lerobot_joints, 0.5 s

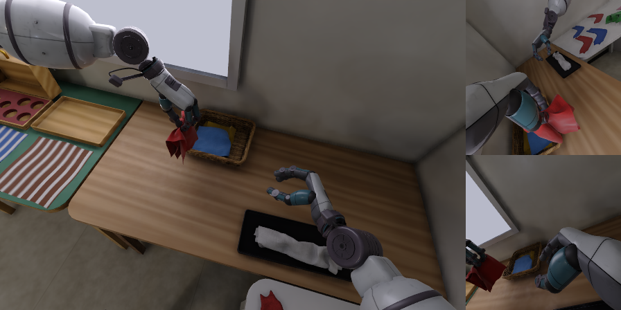R joints 116 77 -106 117 113 -9 35, 680 -219 200, 3 86 -52, 100 -3 0, 37, tips 21 29 153, 30 86 155, 6 87 154. L joints 136 50 -112 103 121 -48 -38, 707 127 233, 0 1 -100, -20 98 1, 0, tips 22 -49 151, 30 -69 153, 5 -70 153. Torso joints 410. Base. Camera 323 -216 777, 54 22 -81, 46 -88 7
{"right_j1.pos": 116.1, "right_j2.pos": 76.7, "right_j3.pos": -106.5, "right_j4.pos": 116.8, "right_j5.pos": 113.2, "right_j6.pos": -8.8, "right_j7.pos": 35.1, "right_grip.pos": 31, "right_thumb_x.pos": 21.1, "right_thumb_y.pos": 29.1, "right_thumb_z.pos": 153.2, "right_index_x.pos": 29.8, "right_index_y.pos": 86.3, "right_index_z.pos": 154.9, "right_middle_x.pos": 5.7, "right_middle_y.pos": 86.6, "right_middle_z.pos": 154.2, "left_j1.pos": 136.1, "left_j2.pos": 49.9, "left_j3.pos": -111.7, "left_j4.pos": 103.2, "left_j5.pos": 120.8, "left_j6.pos": -48.1, "left_j7.pos": -38.3, "left_grip.pos": 0, "left_thumb_x.pos": 22.2, "left_thumb_y.pos": -49.0, "left_thumb_z.pos": 150.9, "left_index_x.pos": 30.4, "left_index_y.pos": -69.0, "left_index_z.pos": 153.3, "left_middle_x.pos": 5.4, "left_middle_y.pos": -70.0, "left_middle_z.pos": 153.3, "t1.pos": 409.7, "forward.pos": 0.0, "left.pos": 0.0, "turn_left.pos": 0.0}

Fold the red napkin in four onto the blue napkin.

{"right_j1.pos": 116.1, "right_j2.pos": 76.7, "right_j3.pos": -106.4, "right_j4.pos": 116.8, "right_j5.pos": 113.3, "right_j6.pos": -8.8, "right_j7.pos": 35.0, "right_grip.pos": 31, "right_thumb_x.pos": 21.2, "right_thumb_y.pos": 28.8, "right_thumb_z.pos": 153.2, "right_index_x.pos": 29.8, "right_index_y.pos": 86.4, "right_index_z.pos": 154.9, "right_middle_x.pos": 5.7, "right_middle_y.pos": 86.7, "right_middle_z.pos": 154.2, "left_j1.pos": 134.4, "left_j2.pos": 51.4, "left_j3.pos": -109.9, "left_j4.pos": 99.7, "left_j5.pos": 122.3, "left_j6.pos": -51.2, "left_j7.pos": -42.9, "left_grip.pos": 0, "left_thumb_x.pos": 23.0, "left_thumb_y.pos": -56.9, "left_thumb_z.pos": 148.6, "left_index_x.pos": 29.9, "left_index_y.pos": -61.4, "left_index_z.pos": 150.4, "left_middle_x.pos": 5.6, "left_middle_y.pos": -66.8, "left_middle_z.pos": 152.0, "t1.pos": 409.7, "forward.pos": 0.0, "left.pos": 0.0, "turn_left.pos": 0.0}
